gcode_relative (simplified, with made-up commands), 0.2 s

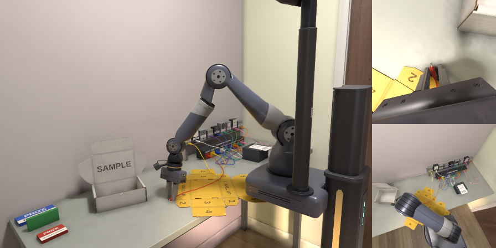R 404 354 14, -1 21 -98, 100 8 0, 22. Base. Camera -399 1043 549, 70 -69 -20, -71 -70 -4

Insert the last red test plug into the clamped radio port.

G91 G1 X0.4 Y0.0 Z0.0 A-0.1 B0.0 C0.0 S0.1
